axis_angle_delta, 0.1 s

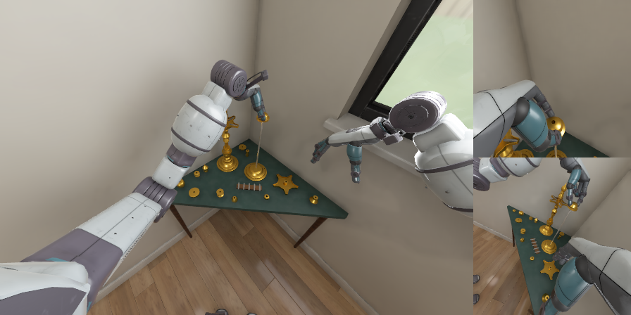R 528 -293 352, -23 -6 -97, 71 67 -21, 119, tips 21 -14 152, 30 130 154, 6 130 154. L 751 -39 409, 1 -47 -88, -100 -2 0, 18, tips 22 -30 153, 24 -82 155, 9 -55 79. Base. Head 6 48. Camera 136 8 804, 66 7 -74, 10 -100 0

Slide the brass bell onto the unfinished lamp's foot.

right position: 0.0 0.0 0.0; thumb: 0.0 0.0 0.0; index: 0.0 0.0 0.0; middle: 0.0 0.0 0.0
left position: 0.0 0.0 -0.5; rotation: -0.47 -0.74 0.48 0.1; gripper: 0.3; thumb: 0.4 -2.6 -0.7; index: 0.3 2.5 -0.8; middle: 0.0 0.0 0.0
head: -0.1 0.0
